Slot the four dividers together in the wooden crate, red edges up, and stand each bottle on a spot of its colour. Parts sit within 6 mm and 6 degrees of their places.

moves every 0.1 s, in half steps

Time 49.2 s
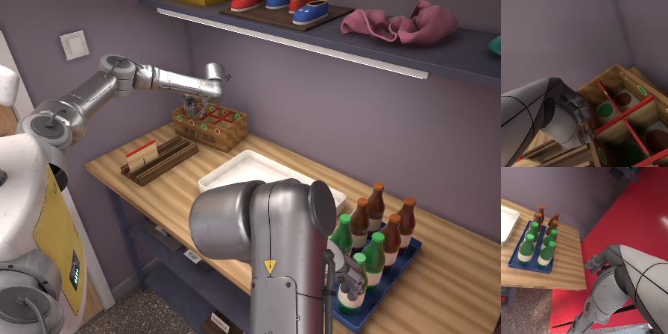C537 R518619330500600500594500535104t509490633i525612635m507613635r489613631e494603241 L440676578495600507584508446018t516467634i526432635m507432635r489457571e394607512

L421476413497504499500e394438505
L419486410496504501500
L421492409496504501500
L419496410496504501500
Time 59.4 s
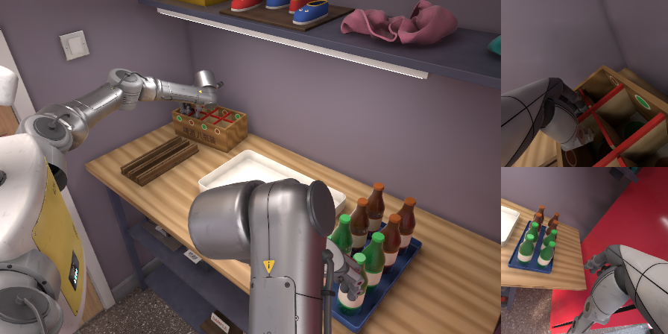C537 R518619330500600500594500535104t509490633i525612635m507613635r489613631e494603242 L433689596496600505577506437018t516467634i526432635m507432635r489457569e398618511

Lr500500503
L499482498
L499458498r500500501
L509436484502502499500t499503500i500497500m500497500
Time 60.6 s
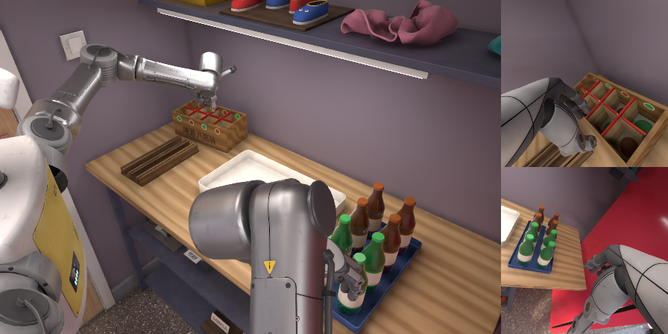C537 R518619330500600500594500535104t509490633i525612635m507613635r489613631e494604242 L458662566510599506558499419039t514477634i526421635m507422635r489457571e383599512

L568460412499524488500
L570464408499524488500
L572470407499522488500
L573474409499522488500e526496499
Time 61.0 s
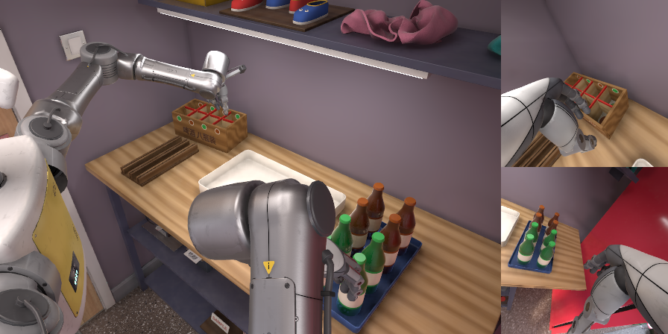C537 R518619330500600500594500535104t509490633i525612635m507613635r489613631e494604242 L473655548519598505544496410039t514477634i526421635m507422635r489457571e385597512

L573480409499524488500
L572484407499524488500
L570490408499522488500
L570494408499522488500
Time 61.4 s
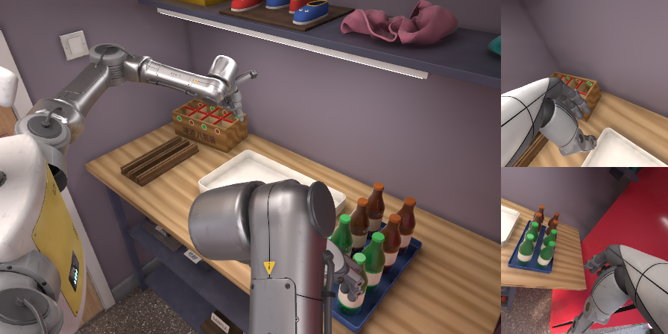C537 R518619330500600500594500535104t509490633i525612635m507613635r489613631e494603242 L488652529527596501529493404039t514477634i526421635m507422635r489457571e392598512

L571498410499524488500
L573500409499524488500e552520494
L571498410501522487500e556518490
L570498408501522487500e560522488
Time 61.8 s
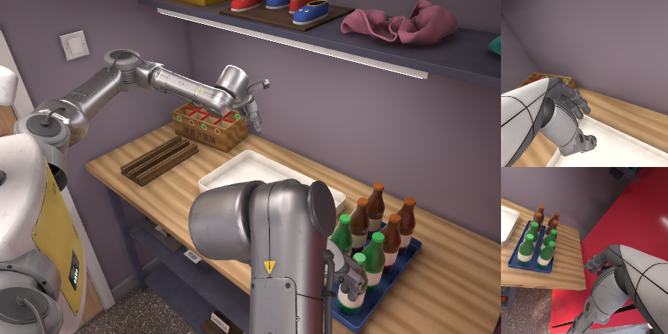C537 R518619330500600500594500535104t509490633i525612635m507613635r489613631e494603242 L504652510534594497512492401039t514477634i526421635m507422635r489457571e402602510

Re502504503 L570500408499522488500e563526486
L572500407499522488500e568524482
L571502410502522489500e567524478
L573496411501524487500
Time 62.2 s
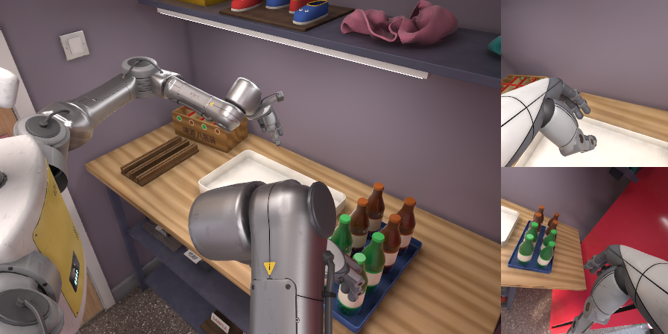C537 R518619330500600500594500535104t509490633i525612635m507613635r489613631e494604242 L520653491540591492496493400039t514477634i526421635m507422635r489457571e415606507

L571500410499524488500
L571500410499522488500
L570502411501522487500e564524466
L570502411501522487500e566518462
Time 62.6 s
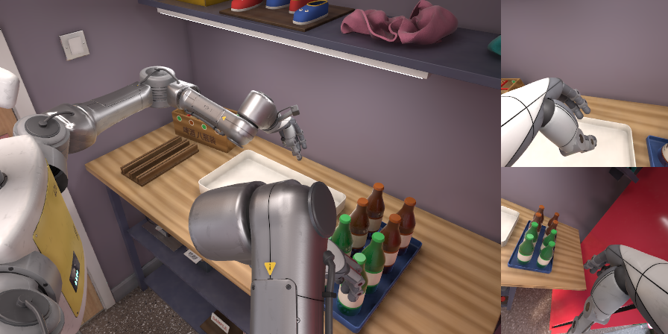C537 R518619330500600500594500535104t509490633i525612635m507613635r489613631e494604242 L533653475545588486481494402039t514477634i526421635m507422635r489457571e428612501

L571502410501522487500e564520459
L571506410501524487500e564524456
L573504411501524487500e562520453
L571506413499522488500
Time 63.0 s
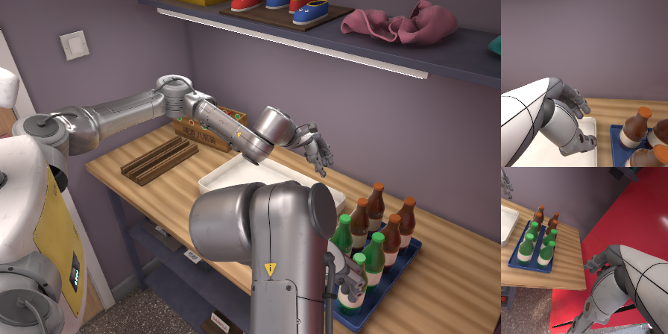C537 R518619330500600500594500535104t509490633i525612635m507613635r489613631e494604242 L551654453549584478463497407039t514477634i526421635m507422635r489457571e441615492

L571504413499522488500
L571506413501522487500e555524443
L570504415501522487500e554518441
L560504425499520488500e546514447
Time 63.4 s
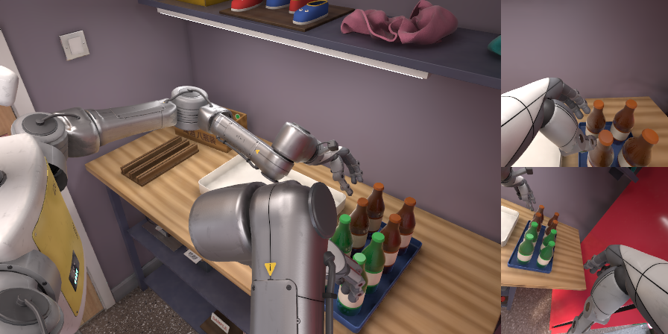C537 R518619330500600500594500535104t509490633i525612635m507613635r489613631e494603241 L564655437551581471450500413039t514477634i526421635m507422635r489457571e453619480

L545504445500514490500
L526500467500508493500
hold
hold
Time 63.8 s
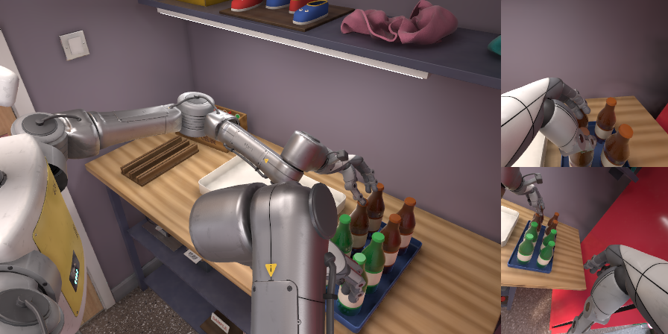C537 R518619330500600500594500535104t509490633i525612635m507613635r489613631e494603242 L571656428552579468444502417039t514477634i526421635m507422635r489457571e457621474

L496498505
hold
L496506501
L490518500
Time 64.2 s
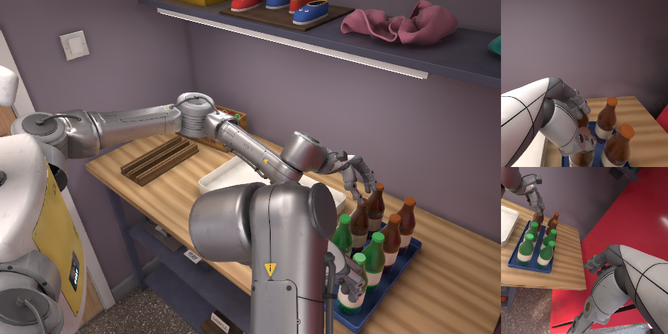C537 R518619330500600500594500535104t509490633i525612635m507613635r489613631e494603241 L571657428552579468444503417039t514477634i526421635m507422635r489457571e457621475

L488530501499502498500
L489538502
L495538503t501495500i500504500m500504500e498522497
L497534502t501493500i500505500m500505500e501516494
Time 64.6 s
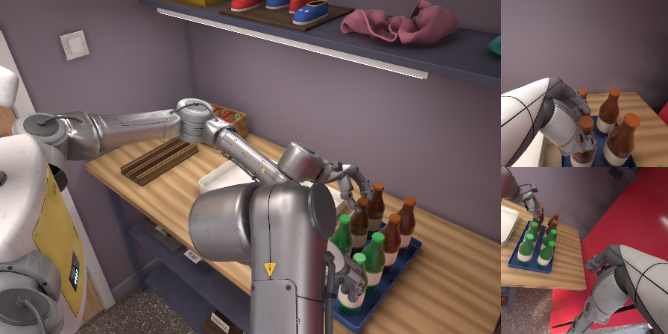C537 R518619330500600500594500535104t509490633i525612635m507613635r489613631e494603242 L570664428552579467444502417038t514476634i526422635m507422635r489457571e455626475

L498522501i500505500m500505500
Lt501495500i500505500m500505500
L496500501t501496500i500505500m500505500
Lt500501500i500505500m500505500
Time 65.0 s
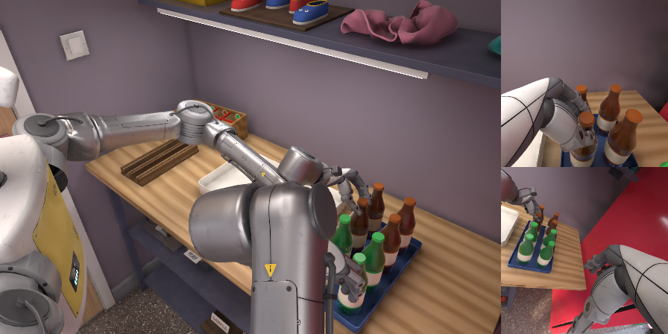C537 R518619330500600500594500535104t509490633i525612635m507613635r489613631e494603242 L570667428552579467444503417024t515470635i526429636m507429636r489457571e455627475

Li500505500m500501500
Li500505500
Li500506500
Lt501494499i499503499m500504499
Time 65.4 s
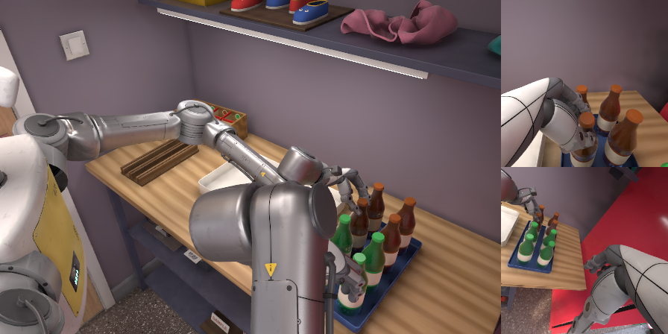C537 R519619330500600500594500535104t509490633i525612635m507613635r489613631e494603242 L570667429552579467444503417023t515472634i526434636m507430636r489457571e455627475

Lt501487497i499504498m500507498r500499497
Lt501486497i499504498r500500497
Lt501485496i499506498m500507497r500500497
Lt501484495i499508497m500508496r500500497
Lt501483495i498509497m500509496r500500497
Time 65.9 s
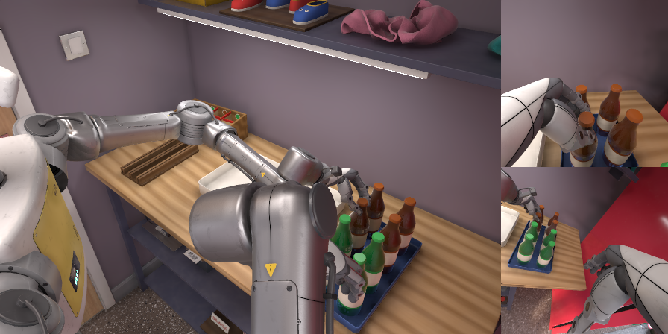C537 R519619330500600500594500535104t509490633i525612635m507613635r489613631e494603242 L570667428552579467444503417020t515469634i526434635m507431635r489456567e455627475

L495496503t501483495r500500497
Lt501483495i498508497m499509497r500499497
Lt501483495r500499497
Lt501483495r500499497
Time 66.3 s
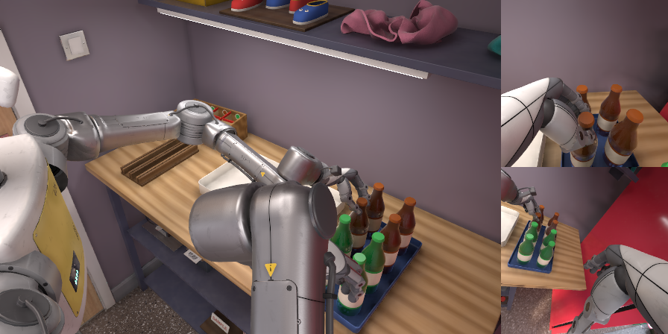C537 R518619330500600500594500535104t509490633i525612635m507613635r489613631e494603242 L570667429552579467444502417020t515469634i525434635m506431635r489455563e455627475

L497498502t501483495
L497494502t501483495r500499498
L497480502t501483495
L497460502t501483495r500498499
L496436501t501480494i499509497m500510496
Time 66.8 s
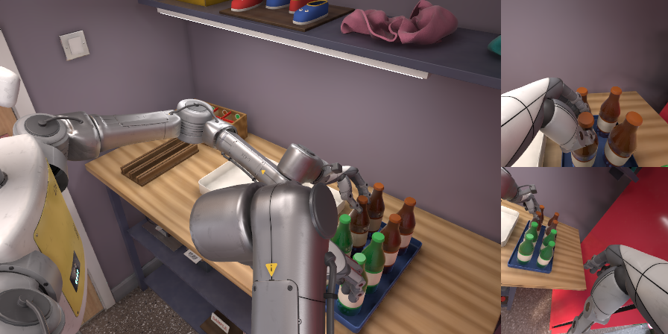C537 R519619330500600500594500535104t509490633i525612635m507613635r489613631e494603242 L570664429552579467444502417020t515469634i525434635m506431635r489454560e455626475

L492416503t501478493i499510497m500511496e508454504
L488398511500498500500t501475492i499511497m500512495e504442509
L479392522500494500500t501475492e497438517
L463404545500488500500t501475491e480448531
